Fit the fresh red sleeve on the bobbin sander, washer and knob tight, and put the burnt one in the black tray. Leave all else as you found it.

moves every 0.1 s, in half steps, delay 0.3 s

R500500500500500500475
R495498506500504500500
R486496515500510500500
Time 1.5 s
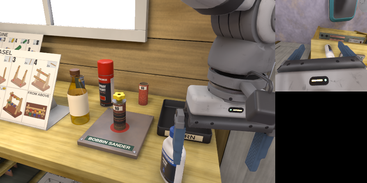C524 R534560308500600500400500509110e453470273

R470492531500520500500
R453486548500532500500
R438482564500542500500
R428480575500550500500
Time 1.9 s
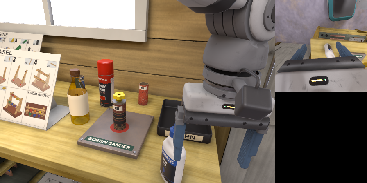C524 R532560310500600500401500514092e452470274

R428482581500552500500
R430484584500554500500
R435488588501554502500
R437490591501554502500
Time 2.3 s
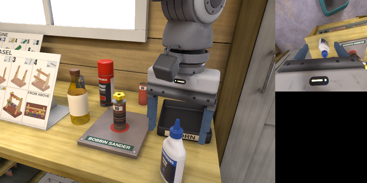C524 R518556324501600500411501545085e446469274

R444494597500554500500
R449498600502554499500
R453502602503554500500
R455504603503552500500
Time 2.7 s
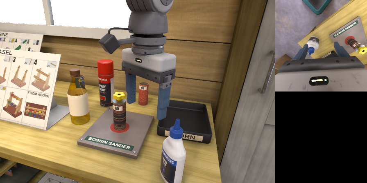C524 R504553343500600499435501576085e444469276

R455504603501552502500
R455504603501554502500
R457504599500552500500
R460504589502546499500
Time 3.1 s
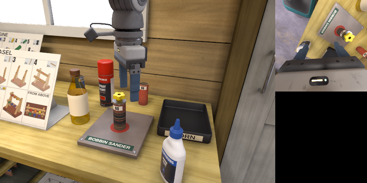C524 R494554364501600500469501595085e446471286

R469502571503536500500
R481502546503524500500
R492500523501512502500
hold
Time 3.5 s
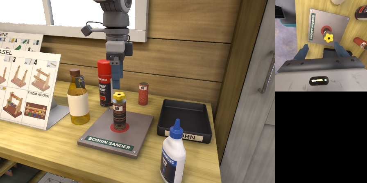C524 R485555384500600499505501600085e449475300

hold
hold
R500500500502502499500
R500504500500512500500
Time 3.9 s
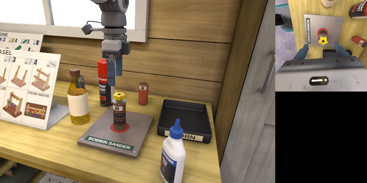C524 R483555389500600500513500599085e449477305

R501510502500524500500
R504522502500546500500
R505532504500566500500
R505538504500580500500
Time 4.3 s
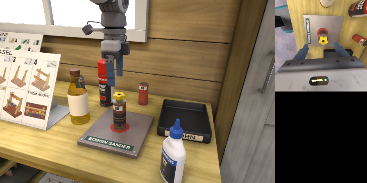C524 R483555389500600500519500598085e449477305

R506540505500586500500
R506538505500586500500
R505534504499578498500
R504524502500556497500
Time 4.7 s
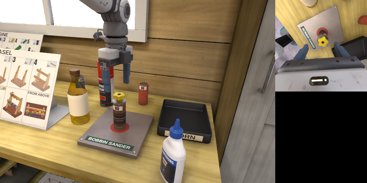C524 R484562390500600500564500577085e450478307

R501514502502534499500
R500506500500516500500
R500502500500506500500
hold
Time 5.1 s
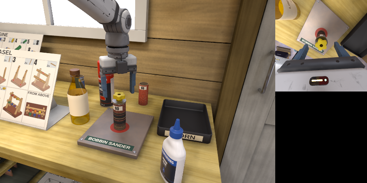C524 R485569391500600500593500537085e451480309

hold
hold
hold
R500504500500500500460
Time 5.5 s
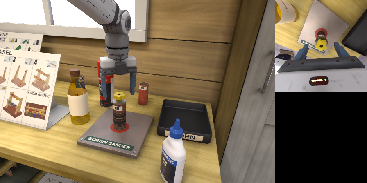C524 R485569391500600500595500533085e451480310

R499510498500500500460
R499514498500500500460
R499514498500500500460
R500508500500500500460
R500502500500498500460
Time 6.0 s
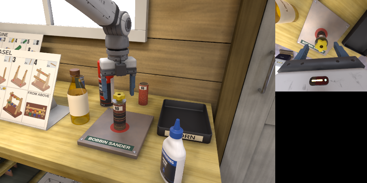C524 R485571391500600500595500533077e452480310

R500498500500498500460
R500498500500500500460
R500500500500500500461
hold
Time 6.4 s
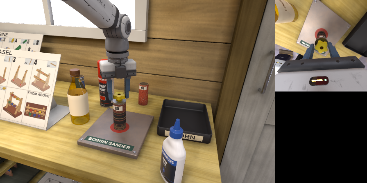C524 R485572391500600500594500533041e452480310

hold
R500500500500494500500
R500500500500456500500
R500500500500412500500
R502498499500392500500
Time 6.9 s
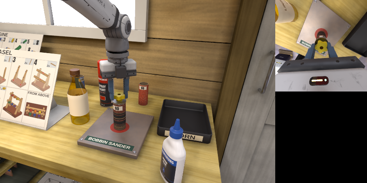C524 R485572391500600500594500534038e452480310

R502498499498390501500
R502498499498388501500
R502498499498388501500
R502498499498388501500
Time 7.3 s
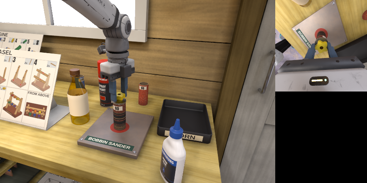C524 R485572390500600500557500582038e452480310

R502498499498390501500
R502498499498390501500
R502498499497388500500
R501498502497388500500
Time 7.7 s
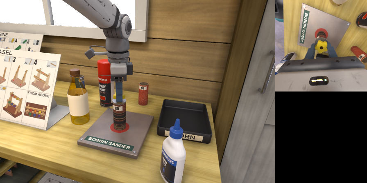C524 R486572390500600501478499598038e452480310

R501498502497388500500
R501498502497388500500
R501498502497388500500
R501498502497388500500
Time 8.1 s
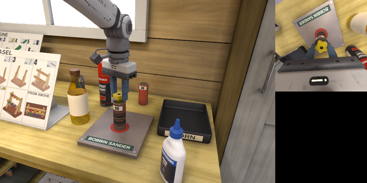C524 R486572391500600501414499550038e452480310

R501498502499388498500
R500498500499388498500
R500498500499388498500
R500498500499388498500
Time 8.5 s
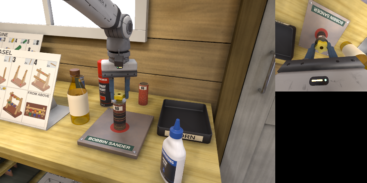C524 R486572391499600501404500471038e452480310

R498498501499390498500
R498498501499390498500
R498498501499388498500
R500498500499388498500
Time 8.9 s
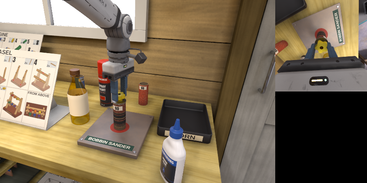C524 R486572391499600500457500410038e452481310

R500498500499388498500
R500498500500388500500
R500498500500396500500
R500498500500434500500
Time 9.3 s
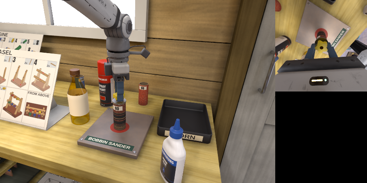C524 R485572391499600500536500407038e452481311

hold
R500500500500496500500
hold
hold
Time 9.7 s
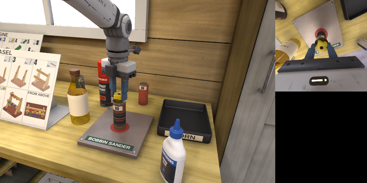C524 R485572391500600500583500444038e452481311

R500500500500500500513
hold
hold
hold
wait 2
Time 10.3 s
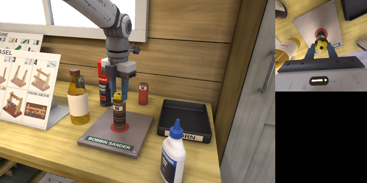C524 R485572391500600500583500444043e452481311

R500498500500508500500
R500498500502546499500
R500500500502586499500
R500500500500604500500
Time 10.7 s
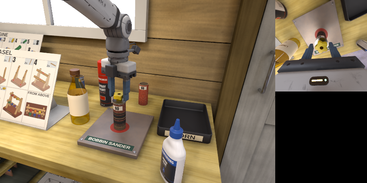C524 R485572391500600500583500444051e452481311

R500500500500608500500
R502500499500610500500
R500498497500610500500
R500498500500608500500
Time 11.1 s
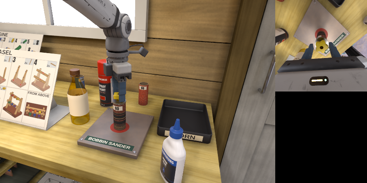C524 R485572391500600500535500406051e452480310

R500500500500608500500
R500500500500610500500
R502500499500610500500
R500500500500610500500
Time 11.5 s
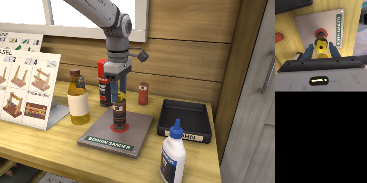C524 R485572391500600500457500410051e452480310

R500500500500608500500
R500500500500608500500
R502498499500610500500
R502498499500610500500
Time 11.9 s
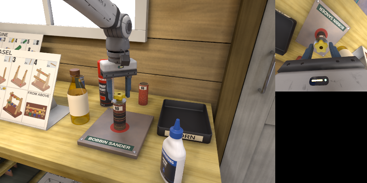C524 R485572391500600500405500470051e452480310

R500500500500608500500
R500500500500608500500
R500500500500610500500
R500500500500610500500
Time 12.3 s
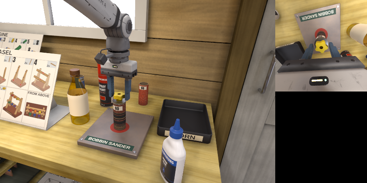C524 R486572391500600500412500548051e452480310

R500500500500610500500
R500500500500608500500
R502500499500608500500
R502500499500610500500
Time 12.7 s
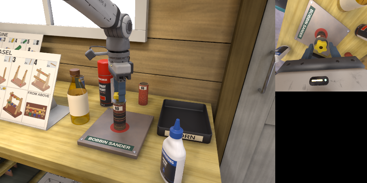C524 R486572391500600500474500597051e452480310

R500500500500610500500
R500498500500608497500
R500498500500608497500
R499500498500610500500
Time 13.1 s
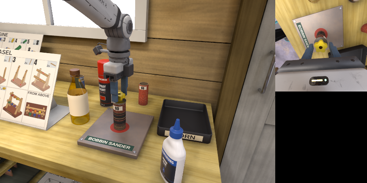C524 R486572391500600500552500586051e452481311

R502500499500602500500
R502500499500564500500
R500500500500524500500
hold
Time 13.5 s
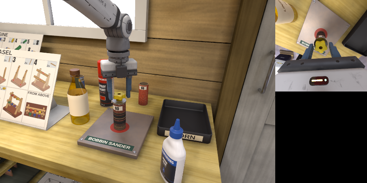C524 R486572391500600500597500522051e452481310

hold
R500498500500500500460
R499498498500500500460
R500500500500500500460
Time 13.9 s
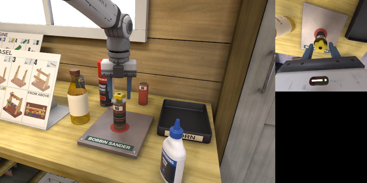C524 R486572391500600500600500503051e452481311

R500500500500500500461
R500500500502492499500
R500500500500454500500
R501500502500414500500
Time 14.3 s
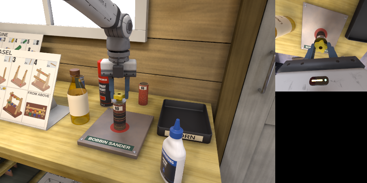C524 R486572391500600500600500503037e452481311

R501500502500396500500
R500500503500392500500
R498500501500390500500
R498500501500390500500
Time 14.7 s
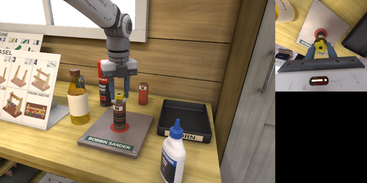C524 R486572391500600500590500544037e452481311

R498500501498390501500
R498500501498390501500
R498500501498392501500
R498500501498392501500
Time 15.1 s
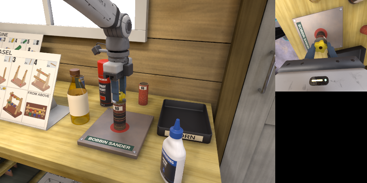C524 R486572391500600500531500595037e452480310

R497500500498390501500
R497500500498390501500
R497500500498390501500
R499500498497390500500
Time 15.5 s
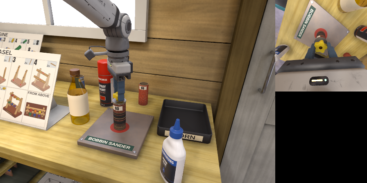C524 R485572391500600501453499588037e452480310

R499500498497392500500
R499500498497392500500
R499500498497390500500
R499500498497390500500
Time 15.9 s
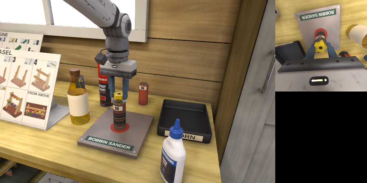C524 R485571391500600501403500526037e452480310

R499500498497390500500
R499500498499390498500
R500500497499390498500
R502500499499390498500
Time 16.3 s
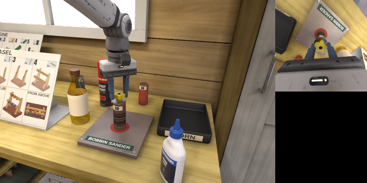C524 R485571391499600501414500449037e452480310

R502500499499392498500
R502500499499392498500
R502500499499390498500
R502500499499390498500
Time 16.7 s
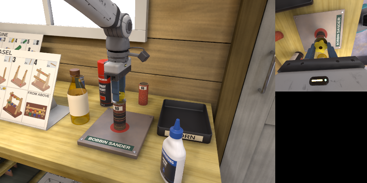C524 R485571390499600500478500402037e452480310

R502500499499390498500
R502500499500398500500
R500500500500436500500
R500500500499476498500
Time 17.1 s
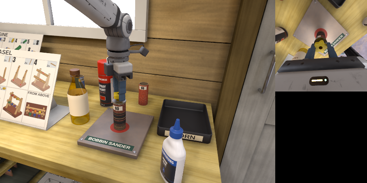C524 R486571390499600500555500417037e452480310

hold
hold
R500500500500500500513
hold
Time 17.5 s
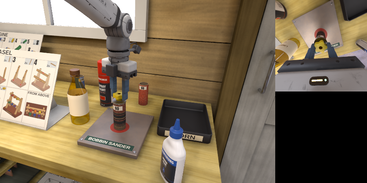C524 R486571391500600500583500444037e452480310

hold
hold
hold
hold
R500500500500508500500
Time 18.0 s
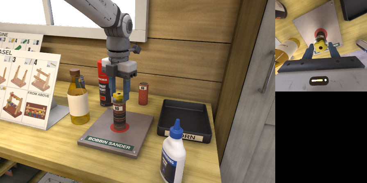C524 R486571391500600500583500444050e452480310

R500500500500544500500
R500500500500584500500
R499500498500606497500
R499500498500610497500
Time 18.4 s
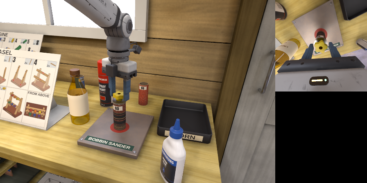C524 R486571391500600500579500439050e452480310

R500498500500610500500
R501498502500608500500
R500500500500608500500
R499500498500610500500
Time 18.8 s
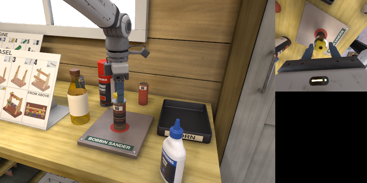C524 R485572390500600500515500401050e452480310

R499500498500610500500
R500500500500608500500
R498500501502608499500
R500498500502610499500
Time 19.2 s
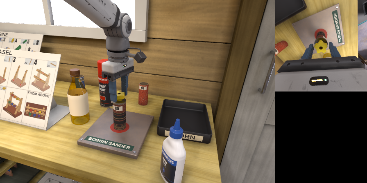C524 R486571390500600500439500421050e452480310

R500498500500610500500
R500500500500608500500
R500500500500608500500
R499500498500610500500
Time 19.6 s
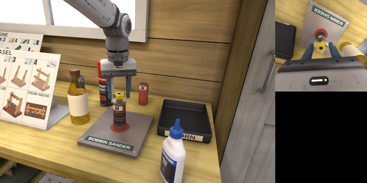C524 R485571391500600500401500489050e452480310

R500500500500610500500
R498500501500608500500
R498500501500608500500
R500500500500610500500
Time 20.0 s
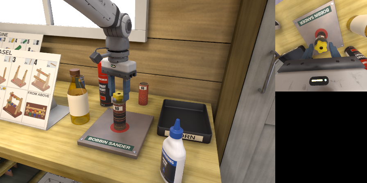C524 R485571390500600500423500564050e452480310

R500500500500610500500
R500500500502610499500
R499498498502608499500
R499498498500608500500
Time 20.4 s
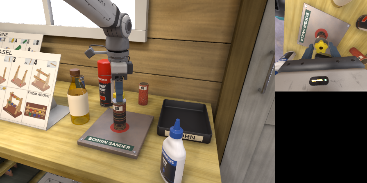C524 R485571391500600500493500600050e452480310

R500500500500610500500
R500500500500610500500
R500500500500608500500
R500498500500602500500
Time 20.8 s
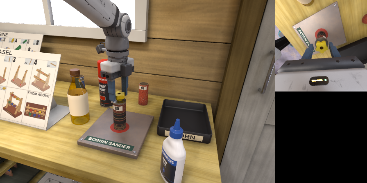C524 R485571391500600500567500574050e452480310

R500500500500564500500
R500500500500524500500
hold
hold
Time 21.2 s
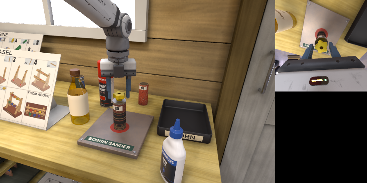C524 R485571391499600500600501508050e452480310

R499500498500498500460
R499500498500500500460
R500498500500500500460
R500498500500500500460
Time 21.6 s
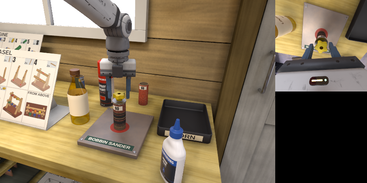C524 R485571391499600500600501504050e452480310

hold
hold
R498498501502492499500
R500498500502454499500
R500498500500414500500
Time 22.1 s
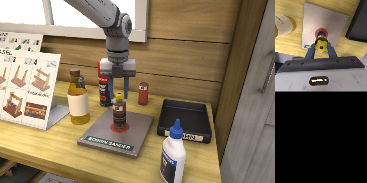C524 R485571391499600500600501504037e452480310

R500498500500396500500
R500498500500392500500
R500498500500390500500
R500498500500390500500
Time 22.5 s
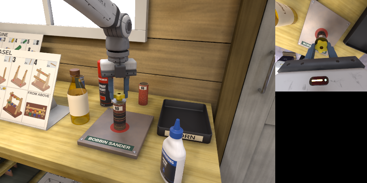C524 R485571391500600500594500535037e452480310

R500498500500392500500
R500498500500392500500
R500498500500390500500
R500498500500390500500
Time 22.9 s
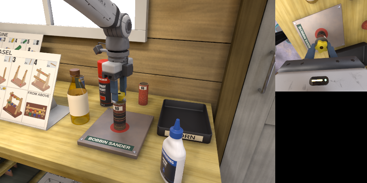C524 R485571390500600500539500592037e452480310

R500498500498390501500
R500498500498390501500
R500498500498392501500
R500498500498392501500
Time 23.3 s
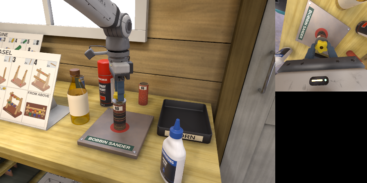C524 R486571391500600500461500592037e452480310

R500498500498390501500
R499498498498390501500
R499498498497390500500
R499498498497390500500
